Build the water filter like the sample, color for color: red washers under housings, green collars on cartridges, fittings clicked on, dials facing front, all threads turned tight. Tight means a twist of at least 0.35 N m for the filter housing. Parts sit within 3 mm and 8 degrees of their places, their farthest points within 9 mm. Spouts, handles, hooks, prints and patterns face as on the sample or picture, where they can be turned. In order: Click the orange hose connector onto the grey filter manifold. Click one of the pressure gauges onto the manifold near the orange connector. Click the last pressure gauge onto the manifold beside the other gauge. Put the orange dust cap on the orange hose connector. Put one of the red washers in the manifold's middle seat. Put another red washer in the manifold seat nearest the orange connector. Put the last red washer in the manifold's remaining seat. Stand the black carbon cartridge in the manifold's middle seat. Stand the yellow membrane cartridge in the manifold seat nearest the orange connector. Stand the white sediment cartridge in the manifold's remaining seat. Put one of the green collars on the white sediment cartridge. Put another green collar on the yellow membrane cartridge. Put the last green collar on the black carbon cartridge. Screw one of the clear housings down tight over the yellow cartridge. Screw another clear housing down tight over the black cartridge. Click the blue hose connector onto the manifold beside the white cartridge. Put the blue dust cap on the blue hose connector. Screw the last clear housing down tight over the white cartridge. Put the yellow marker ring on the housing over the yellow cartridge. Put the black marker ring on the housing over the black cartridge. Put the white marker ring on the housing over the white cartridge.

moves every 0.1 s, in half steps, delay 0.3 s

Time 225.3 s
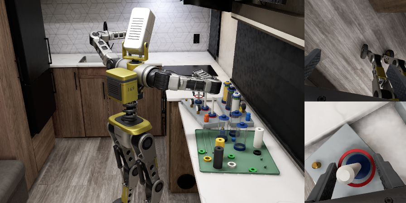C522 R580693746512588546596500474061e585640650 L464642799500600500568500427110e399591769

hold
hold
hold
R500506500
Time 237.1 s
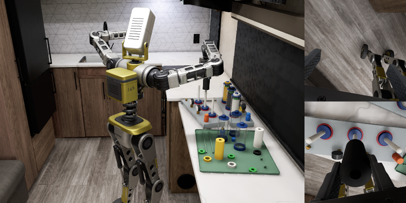C522 R587648716500600500557500418044e586609646 L464642799500600500568500427110e399590769

R500534500
R500552500
R500572500
R500584500
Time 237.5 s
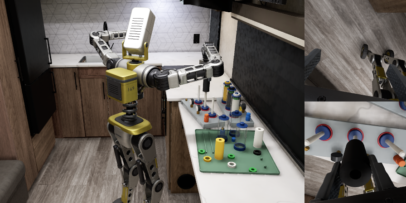C522 R587653717500600500557500418044e586612646 L464642799500600500568500427110e399590769

R500584500
R500574500
R500558500
R500538500
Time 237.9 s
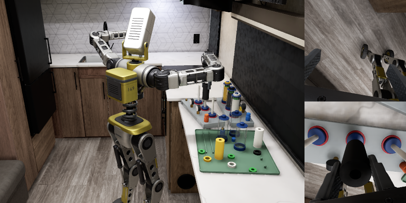C522 R587670717500600500557500418044e587619645 L464642799500600500568500427110e399590769

R500524500
R500510500
hold
hold
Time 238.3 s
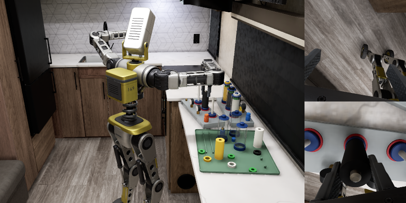C522 R587680717500600500557500418044e587624645 L464642799500600500568500427110e399590769

R500500500500500500512
hold
hold
hold
R500492500
